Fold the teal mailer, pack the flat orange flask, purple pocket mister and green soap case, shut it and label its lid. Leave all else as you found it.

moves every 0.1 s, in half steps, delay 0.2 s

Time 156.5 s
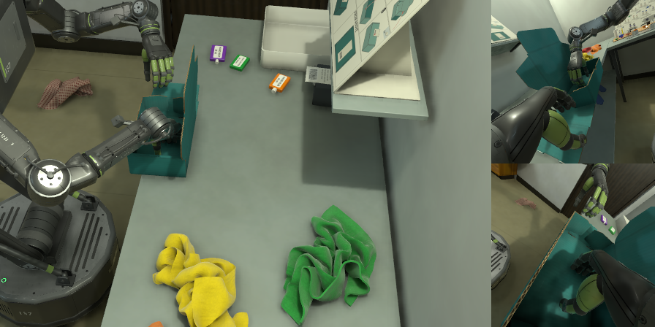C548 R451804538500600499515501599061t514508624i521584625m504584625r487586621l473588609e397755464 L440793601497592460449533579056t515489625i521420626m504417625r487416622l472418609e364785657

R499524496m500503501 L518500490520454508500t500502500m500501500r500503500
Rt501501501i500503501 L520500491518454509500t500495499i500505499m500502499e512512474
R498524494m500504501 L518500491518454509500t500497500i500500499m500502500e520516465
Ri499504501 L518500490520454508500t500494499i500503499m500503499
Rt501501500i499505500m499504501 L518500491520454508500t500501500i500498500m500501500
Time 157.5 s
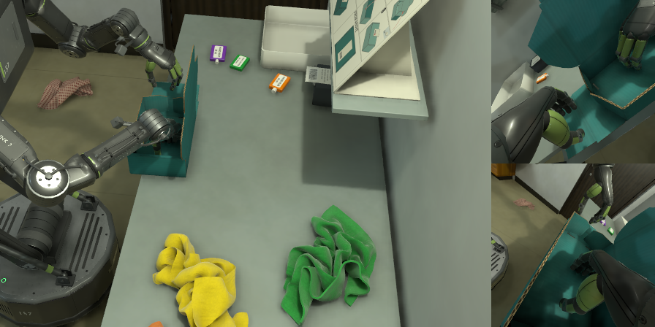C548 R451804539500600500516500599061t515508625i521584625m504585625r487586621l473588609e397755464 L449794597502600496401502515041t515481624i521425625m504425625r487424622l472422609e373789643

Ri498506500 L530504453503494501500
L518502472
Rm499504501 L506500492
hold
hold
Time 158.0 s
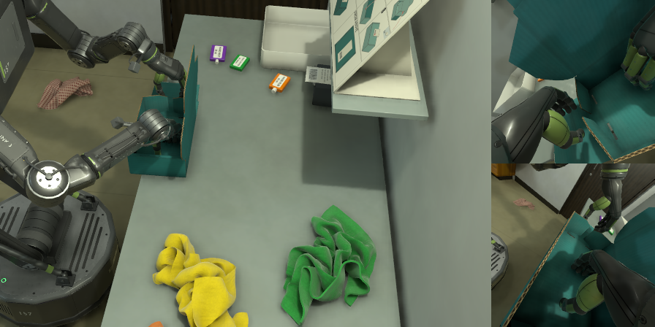C548 R451804538500600500516500599063t515508624i520587625m505586625r487586621l473588609e397755464 L455795588499600502400499504041t515481624i521425625m504425625r487424622l472422609e384789631

Ri500503500 L503500501
Rt501500500 L502500499t500507500i500493500m500493500r500494500l500494500
L500500483t500519500i500481500m500482500r500482500l500484498
Ri500502501m498504502 L498500465t501523501i500475501m500478502r501478500l500477494
L498500458m500479500r500482499
Ri501502500 L499500460t500512498r500489499l500491496e513494483
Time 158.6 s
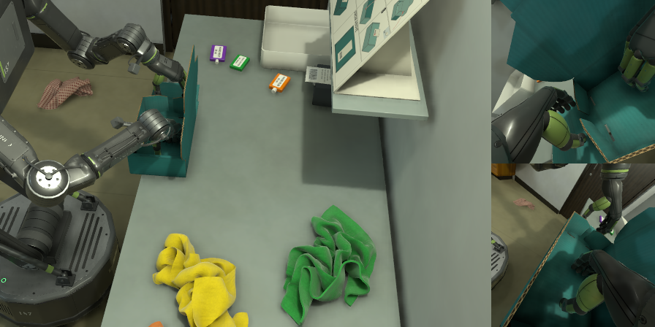C548 R451804538501600500516500599063t515508624i520587625m504585625r487586621l473588609e396755464 L455795585500600501400500504067t515494625i521411626m504412625r487412622l472410608e384789630

L499500462i500497499r500493500e520488495
Rt500502500i501504499m500501500 L499500466t500506498i500495498e516492492
Rt500507500i500501500m500498500 L498500469i500495498r500499500e513494489
Rt500511500i500498500m501497500 L498498471i501495498e514494491
Rt500510500 L499498473i502494498e513492495
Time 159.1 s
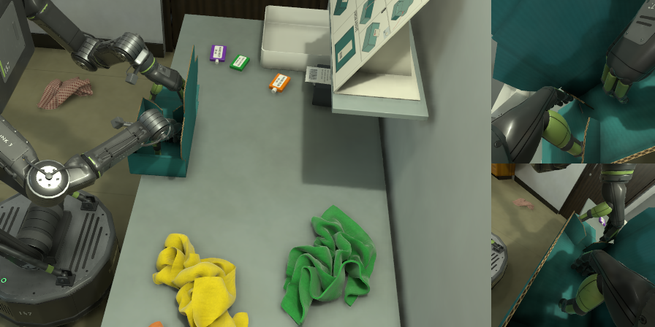C548 R452804539501600500516500599065t516507624i521587625m503587625r487586621l473588609e396755464 L454795575500600502400500503096t513510623i520399626m504396625r488395622l472397603e388787625

Rt500508500 L498500475t504502500i502493498e514492497
L499500479i502493498e512492498
Rt500504500i499499500 L500498483i502494498e513492500
Rt500502500 L501498485t503502499e513492502
Rt500501500m500498500 L500500489i501498499m501499500e511492502
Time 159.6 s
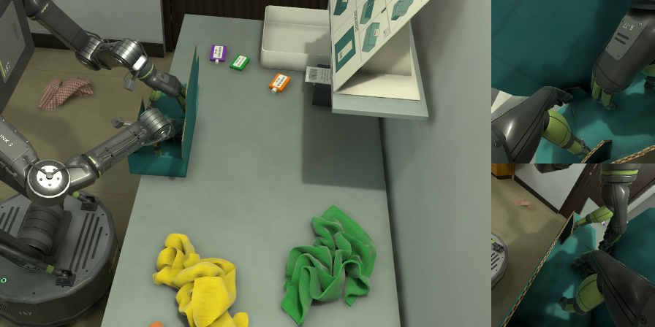C548 R452804539501600500516500599061t516510624i521586625m504587625r487586621l473588609e397755464 L454795569500600502400500504096t515511623i521395624m504396625r487395622l472397603e392785624

Ri499500500 L499500490t501501499e506494500
Rt499500500 L499498490t501501499i500501500
Rm500499501 L501498491t502501499i499503501m501498500
L502500493t502500500
L500500494t501499500i499502501
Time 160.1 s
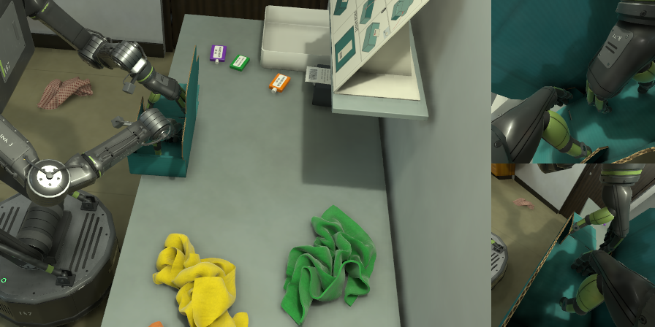C548 R452804539500600500516500599062t515510624i521586625m503586625r487586621l473588609e397755464 L454795566500600502400500504096t517511623i522393624m504397626r487395622l472397603e394784624

Rt500500501i500501501 L500500494t499496501e510494505
Lt499496501e515488512
Rt500499500 Lt498497500m500498499
Ri500501500 Lt501499500
Lt499500500m500497499
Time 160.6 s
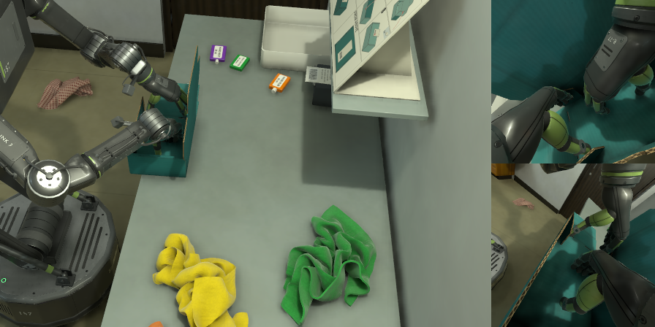C548 R452804539501600500516500599061t515510625i521586626m503586625r487586621l473588609e397755464 L454795565500600502400500504095t517506624i521396625m504396626r487395622l472397603e396782624

Lt502501500
Lt500501500
Lt503501500
Lt502501500
L503498501t503501499m500496499
hold
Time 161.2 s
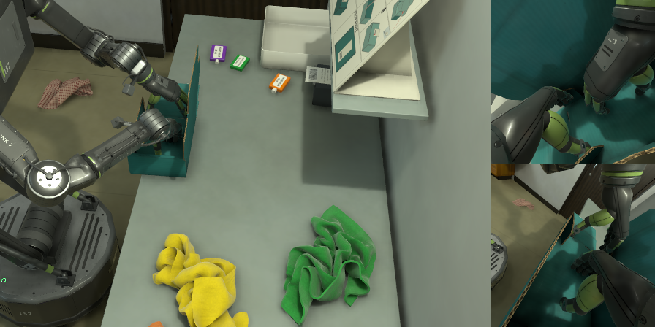C548 R452804539501600500516500599061t515510624i521586625m503586625r487586621l473588609e397755464 L454795565500600502400500504094t517505624i521396625m504396625r487395622l472397603e396782624

Lt500501499
L503500501t500500501
Lt500501500
Lt503501500
Lt500501499
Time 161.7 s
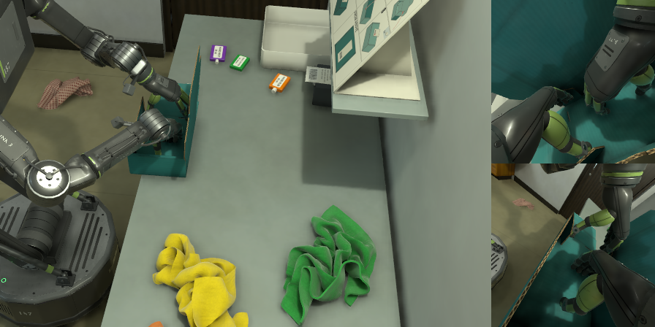C548 R452804539501600500516500599061t515510624i521586625m503586625r487586621l473588609e397755464 L454795565500600502400500504095t519506623i521396625m504396625r487395622l472397603e396782624

Lt499501500
L503488503t496483502i500513501m499511500r500512500l500509504
L503468509t496483502m499512500e517486505
L502448518t497488500i500511499m500512500r500511500l500511504
L499436528t498495499i500509499m500512500r500512500l500513502
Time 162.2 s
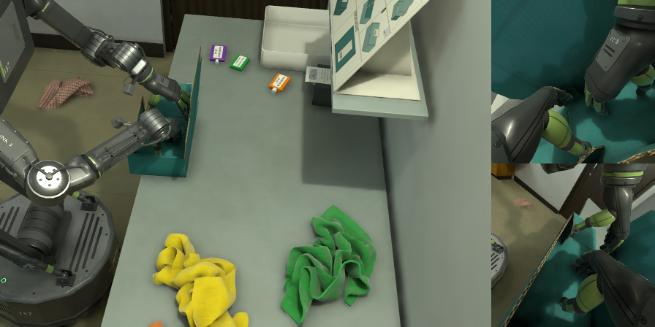C548 R452804539501600500516500599061t515510624i521586625m503586625r487586621l473588609e397755464 L454794565500600502400500504088t518502624i521400626m504398625r488399622l472400605e396782625

L493444553494494494500t499495499i500511500m500512500r500512500l500511500
L488468585483486483500t500493500i500513500m500512500r500512500l500508499
L478496605474480475500t500497500i500504500m500501500r500505500l500500499
L470514606466478470500t501483497i500509499m500504499r500505500l500501500
L462524585461482467500t500499500i500502500m500501500
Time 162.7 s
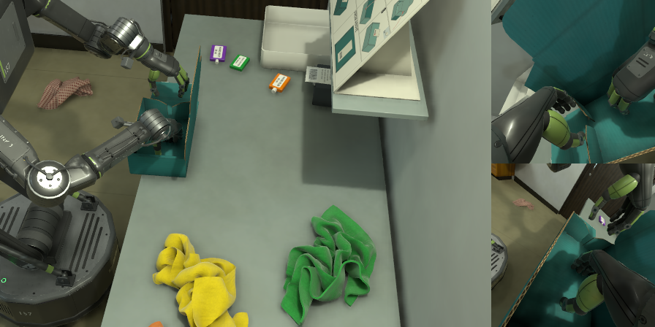C548 R452804539500600500516500599062t515510624i521586625m504586625r487586621l473588609e397755464 L454781577506600496400506498050t515485624i521421625m504420625r488419622l473421609e396780633

L453528553460490465500t501488498i500509499m500507499e332512589
L447530525458496466500t500506501i500499500m500503500e333492574
L445532511457500469500
L443534507455500469500i500496501
L443536507454500467500
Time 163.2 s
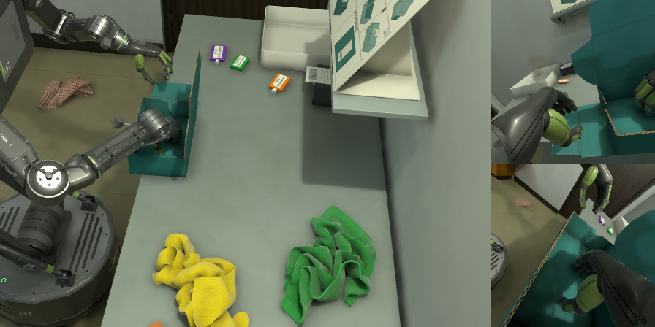C548 R452804539501600500516500599061t515509624i521586625m503586625r487586621l473588609e396755464 L444787596537585464408531478032t516475623i521429625m504425625r488424622l473422609e355785659

L443540507454500467500
L443542507454500467500
L450550509452498472500
L467562514450496484500
L491574518449496499500
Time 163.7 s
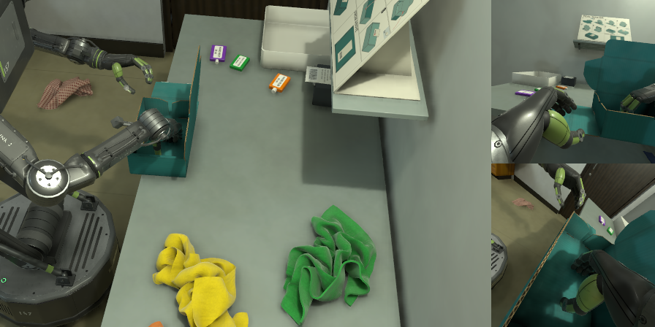C548 R452804539501600500516500599061t515509624i521586625m503586625r487586621l473588609e396755464 L429795597558548435420546462041t515482624i521425626m504425625r488424622l473422609e311782648

L520584521451496517500
L532574518460496525500
L520540510481498517500
hold
hold
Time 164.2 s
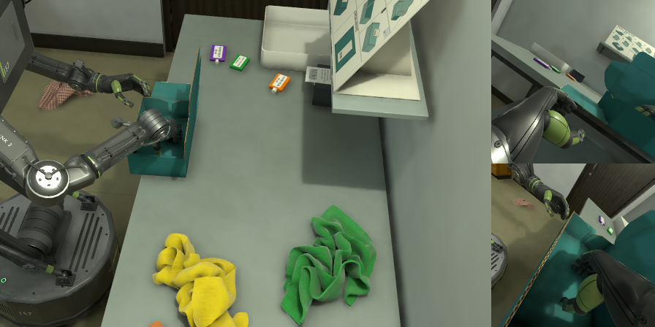C548 R452804539501600500516500599061t515510624i521586625m503586625r487586621l473588609e396755464 L427814601562517423421521442042t515482624i521425626m504425625r488424622l473422609e310787636

hold
hold
hold
L504500499
hold
L503500497
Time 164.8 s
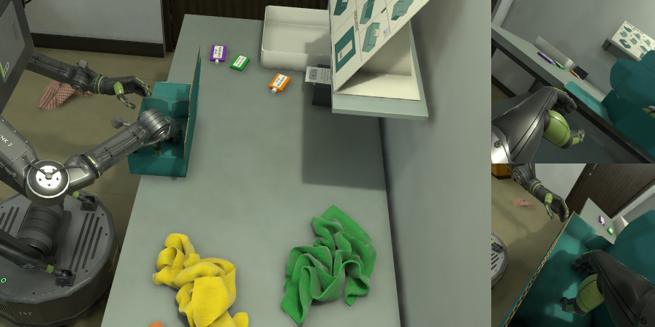C548 R452804539501600500516500599061t515510624i521586625m503586625r487586621l473588609e397755464 L428815602561518423421518442042t515482624i521425626m504425625r488424622l473422609e311787637

hold
hold
L518500496
L533500491
L540500488
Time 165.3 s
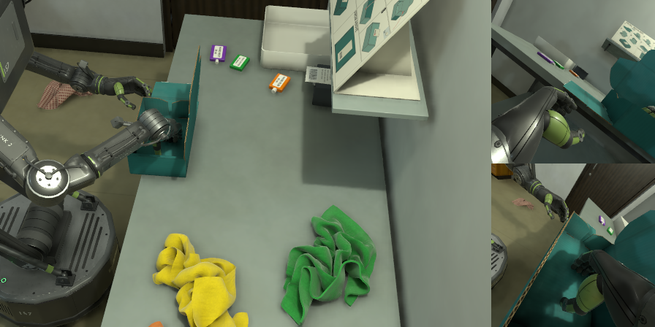C548 R452804539501600500516500599061t515510624i521586625m503586625r487586621l473588609e397755464 L428815601561518423421518442042t515482624i521425626m504425625r488424622l473422609e311787637

L536498489501500497500
L525480500509498488500
L513464512517496477500
L507460514522496471500
L508462510521496469500
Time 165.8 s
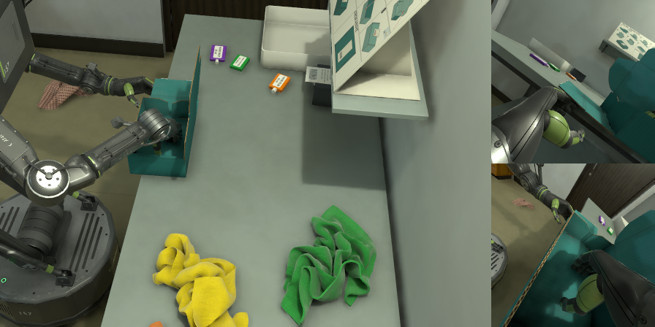C548 R452804539501600500516500599061t515510624i521586625m503586625r487586621l473588609e396755464 L437812600563517424423526442041t515482624i521425626m504425625r488424622l473422609e317791635

L508468506521496469500
L509472501521496469500e511510471
L508474497521498469500e513512472
L511476494521498469500e519512481
L520476491524500470500e530512489
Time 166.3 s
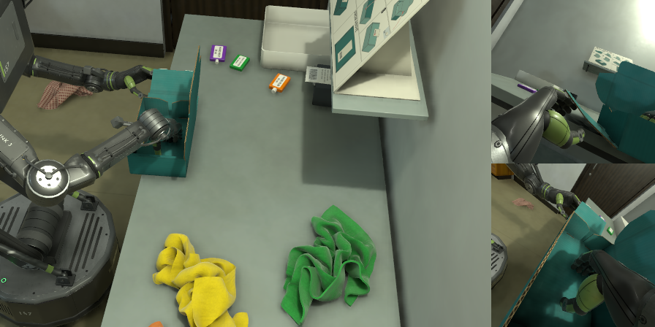C548 R452804539501600500516500599061t515510624i521586625m503586625r487586621l473588609e396755464 L439803603570513430437558448041t515482624i521426626m504425625r488424622l473422609e319793629

L528476488524502472500i501498499e540512499
L533478484525502474500e548510515
L536478481525502474500i501498500e552508526
L544474474520500474500e559508522
L549472466516496473500e564510507
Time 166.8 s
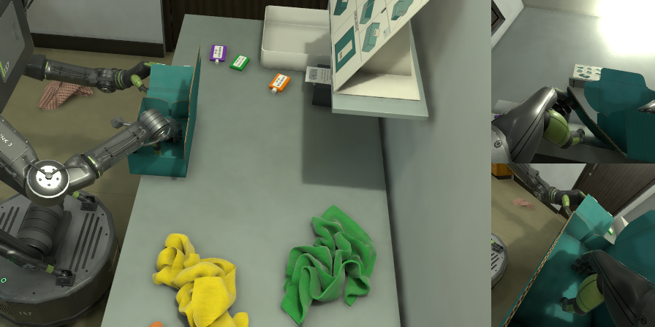C548 R452804539501600500516500599062t515510624i521586625m503586625r487586621l473588609e396755464 L445796600573509432456583464041t515482624i521426624m504425625r488424622l473422609e328796628

L549472457516496473500e564508494
L542474451519496474500e561506493
L533478450521500476500
L524482455524504477500i500499501
L516484460527506480500
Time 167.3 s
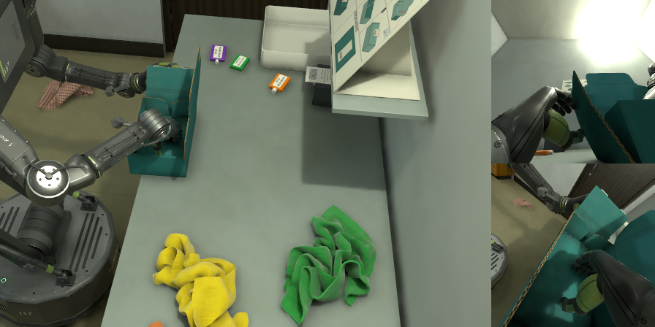C548 R452804539501600500516500599062t515509624i521586625m503586625r487586621l473588609e396755464 L457789589576502435480596479042t515482624i521425625m504425625r488424622l473422609e345798630

L510488467528508482500
L506494481518506490500
hold
hold
L499500498500500500500
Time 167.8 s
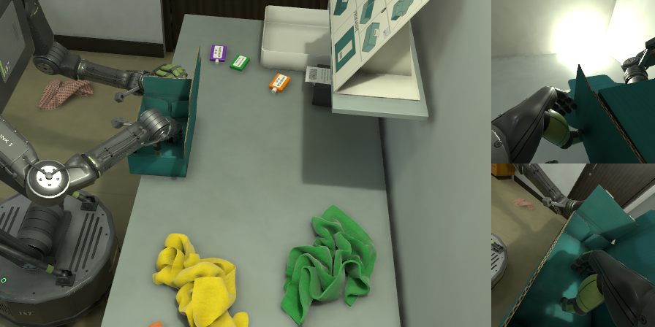C548 R452804539501600500516500599062t515509624i521586625m503586625r487586621l473588609e397755464 L460786581573503432495600500042t515482624i521424626m504425625r488424622l473422609e355797632

L501500497504500499500
L502496493516502497500i500501499
L502492487530502496500
L501492485536502494500
L501492485538502493500i500501500
L501494485538502493500
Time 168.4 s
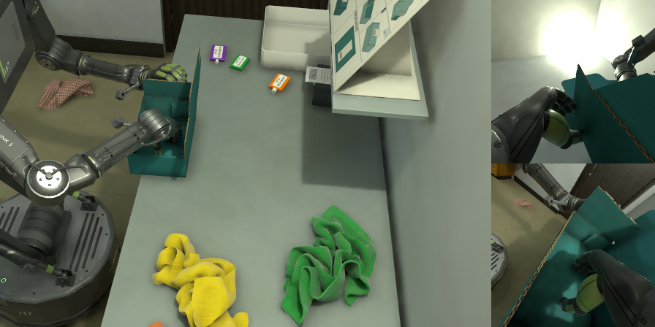C548 R452804539501600500516500599062t515509624i521586625m503586625r487586621l473588609e397755464 L460785579573512433498599515042t515482624i521425625m504425625r488424622l473422609e356796636

L501496485538502493500
L502500487538502493500
L502500487536502494500
L500502487537502496500i501498501
L500502487538504495500
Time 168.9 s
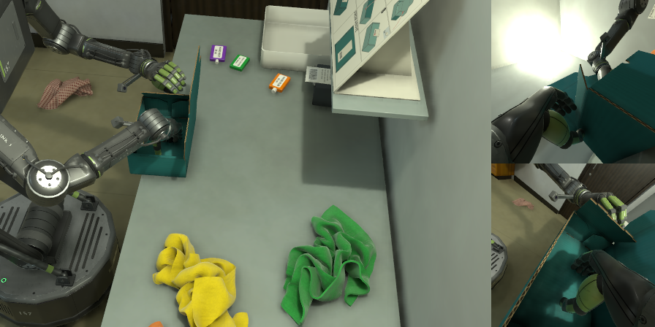C548 R452804539501600500516500599062t515509624i521586625m503586625r487586621l473588609e396755464 L460785577574530439505587549041t515482624i520426625m504425625r488424622l473422609e360790649

L502504487539502497500
L502508487537502497500
L500510487537502497500i501499500
L500512487538500499500
L499512490534500499500
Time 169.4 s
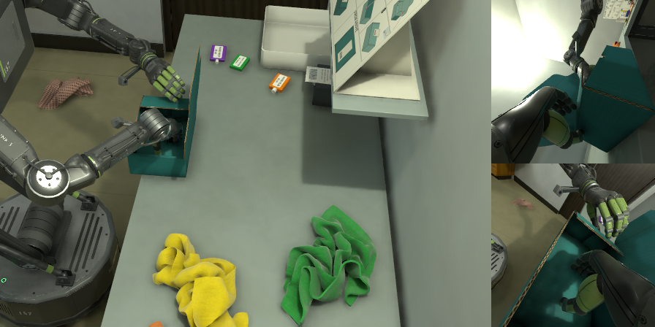C548 R452804539501600500516500599062t515509624i521586625m503586625r487586621l473588609e396755464 L460787574574547452509565576042t515482624i521425626m504425625r488424622l473422609e371777664

L499514492527500499500
L497514491523502500500
L497516492525502500500i501501500
L497518492529500498500t500499500
L497520492532500499500
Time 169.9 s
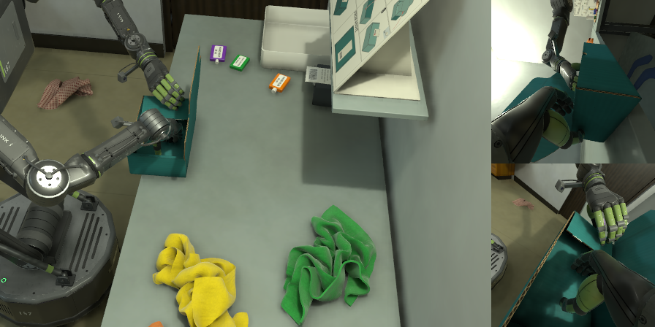C548 R452804539501600500516500599062t515509624i521586625m503586625r487586621l473588609e396755464 L460790572575557466509541591043t515482624i521424626m504425625r488424622l473422609e389753673

L497524492536502500500i500501500
L499526492539502501500
L502522493538500506500i500502500
L504520494538498512500
L506518494537498515500
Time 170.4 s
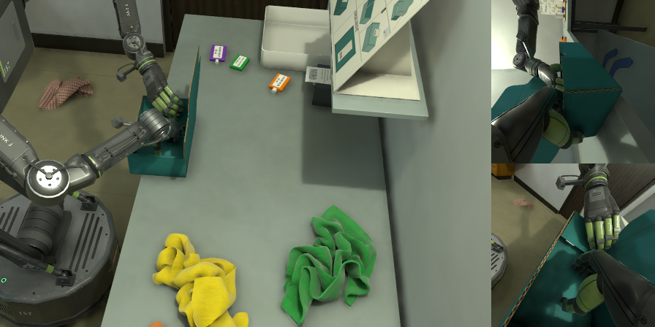C548 R452804539501600500516500599062t515509624i521586625m503586625r487586621l473588609e396755464 L460795572576563485510511599043t515483624i521424626m504425625r488424622l473422609e407729666

L509516495536498517500t501497501e541420413
L507516495536496517500e532432410
L506514494530496513500t501497500e524446417
L502510495517498507500i500502500e512472451
hold
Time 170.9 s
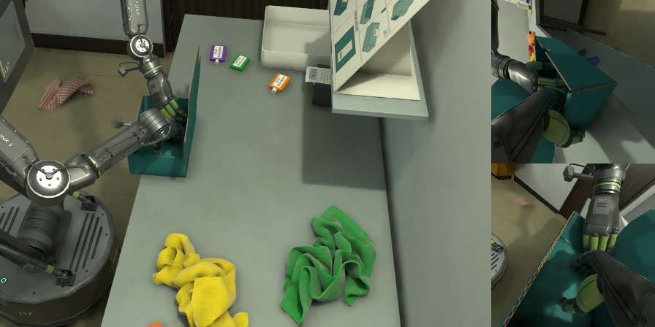C548 R452804539501600500516500599062t515509624i521586625m503586625r487586621l473588609e397755464 L462799572567573510509479597043t515483625i521425626m504425625r488424622l473422609e419706645

hold
L501506497t500498500m500503501r500504500l500503500
L503504501t500499500m500504501r500505500l500504500e500510506
L503504503m500505500r500505500l500504500e500516511
L503504503i500501500m500506500r500505500l500505500e500514511
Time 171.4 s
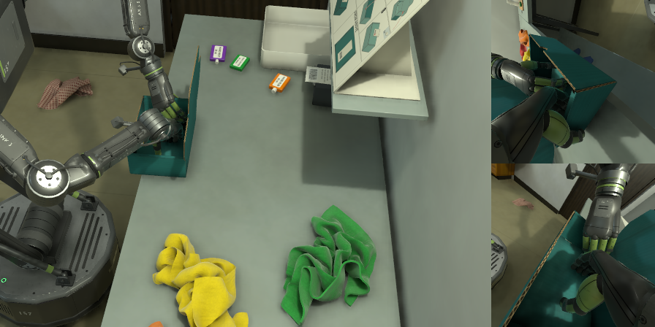C548 R452804539501600500516500599062t515509624i521586625m503586625r487586621l473588609e396755464 L462799572566574514509474596040t515481625i521425626m504427625r488427622l473424609e421702639

L501504504m500506500r500505500l500505500e498512513
L501504504m500505500r500505500l500505500e498514513
Lt500498500m500501500l500504500e498514513
L501502502t500492499i500505499m500502499
Le498514513
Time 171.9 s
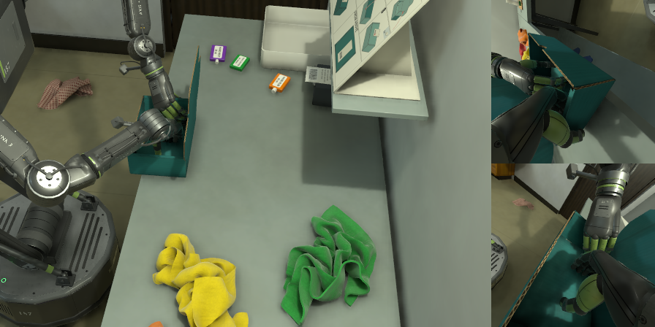C548 R452804539501600500516500599062t515510624i521586625m503586625r487586621l473588609e397755464 L463799573566574514509474596037t515481625i521425626m504433626r488434622l473432609e420703641

Lt500493499i500506499m500504498r500501500l500502500
L501502502i500506499m500505498r500502500e497516516
L499500503m500504499e496514514
L499500503t501495499i500505499l500501500e496512514
Lt501494499i500505500m501504500r500501500l500501500e498512511
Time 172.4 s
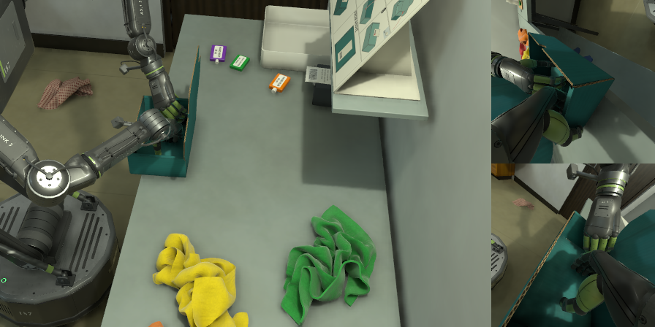C548 R452804539501600500516500599062t515509624i521586625m504586625r487586621l473588609e397755464 L463799574566574514508474596026t515474624i521429625m504436624r488437622l472435609e420706644

L501500502t501493498i500506499r500501500l500501500
L499500504t501492498i500507499m500505499r500502500l500502500e497510510
Lt501491498m500506498e496514514
L499502504t501490498i499508499
Lt501489498
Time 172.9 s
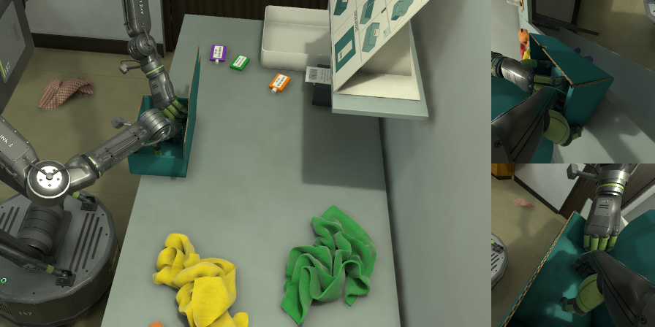C548 R452804539501600500516500599062t515510624i521586625m504586625r487586621l473588609e397755464 L463799574566574514509475596024t515473623i521431625m504436625r488439622l472437609e419708646

Lt501488497i500509498m501508498
Lt501487496i500510497
Lt501486496m500508497
L501502504500500500500t501484495i500510497
L501500504493500498500
L502498506485500499500t502482495i500511498m501509497
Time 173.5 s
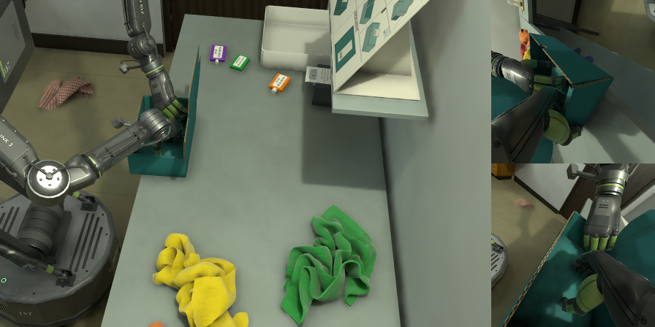C548 R452804539501600500516500599062t515510624i521586625m504586625r487586621l473588609e397755464 L463799574566574513509475596022t515472624i521432625m504437626r488439622l472437609e419709647

L502498506481500500500t502481494i499513497m501510496r500502500l500502500
L502498506481498500500
L502498506481498500500t502480493i499515495m501513495r500502500l500502500
L503496508479500501500t503479493
L503496508479500501500
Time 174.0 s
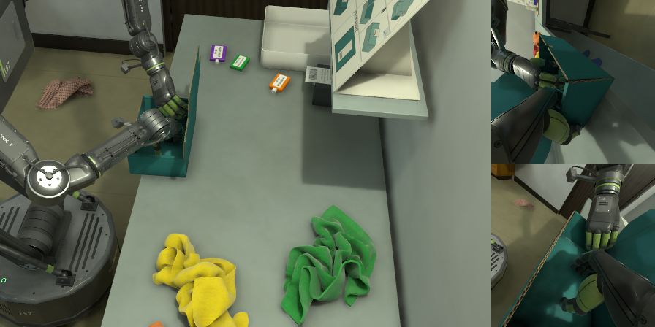C548 R452804539501600500516500599062t515509624i521586625m504586625r487586621l473588609e396755464 L463799574566575502509489599019t515469623i521433625m504437626r488441622l472439609e415715655

L501496508479498501500t503478492i500515496m500514494r500505498l500501500
L501494508479498501500t503477492i500514496m500515494
L503494508483500500500
L502494506489500500500t504476491i499512496m501514494r501507497l500502500
Lt504476491m501514494l501503499
